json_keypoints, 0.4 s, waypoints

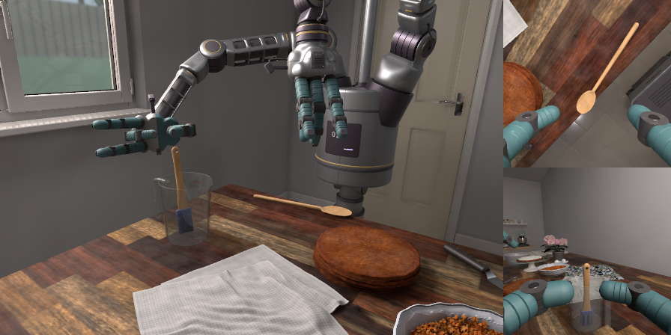R 916 -227 1062, 51 84 17, 86 -51 -3, 32, tips 0 -31 208, 37 164 207, 0 28 211, -37 164 207. L 703 114 1070, 10 10 -99, -77 -62 -14, 98, tips 0 74 232, 37 -160 210, 0 -53 234, -37 -160 210. Camera 1532 523 1251, -77 -56 -29, -59 81 1
{"right": {"points": [854.5, -327.6, 1041.1, 893.9, -213.4, 1062.8, 938.0, -239.9, 1061.2], "thumb": [0.0, -31.5, 207.6], "index": [36.8, 163.5, 207.0], "middle": [0.0, 28.3, 211.1], "ring": [-36.8, 164.1, 206.7]}, "left": {"points": [690.9, 102.4, 1189.2, 657.4, 77.3, 1062.2, 748.3, 150.9, 1078.6], "thumb": [0.0, 73.9, 232.0], "index": [36.8, -160.5, 210.1], "middle": [0.0, -52.6, 234.3], "ring": [-36.8, -160.5, 210.1]}}

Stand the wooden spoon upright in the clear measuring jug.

{"right": {"points": [855.3, -327.6, 1040.5, 894.0, -213.0, 1062.3, 939.0, -240.0, 1060.7], "thumb": [0.0, -31.3, 207.7], "index": [36.9, 163.8, 206.7], "middle": [0.0, 28.1, 211.0], "ring": [-36.9, 163.8, 207.0]}, "left": {"points": [694.0, 27.9, 1141.5, 671.3, 18.3, 1017.0, 746.4, 50.6, 1028.2], "thumb": [0.0, 55.9, 232.0], "index": [36.9, -164.0, 206.8], "middle": [0.0, -32.7, 210.9], "ring": [-36.9, -164.0, 206.8]}}
